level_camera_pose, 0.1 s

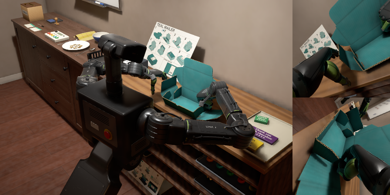R 308 848 1368, 29 92 28, -62 -5 78, 0, tips 18 37 106, 19 51 107, 7 45 63, -10 43 56, -22 42 51. L 69 790 1491, 24 94 23, -68 33 -65, 96, tips 15 10 124, 22 -104 125, 4 -104 125, -13 -104 122, -27 -100 105. Base. Camera 878, 0 50 87, 100 1 0
R577712592529592528438495578000t500500500i500500500m500500500r500500500l500500500 L517698623524594523432533435096t500500500i500500500m500500500r500500500l500500500 B500500500

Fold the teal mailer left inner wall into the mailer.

R577715592528592528438495578000t502514492i503486490r500499500 L523696617525593525433536435096i501501500l499497498
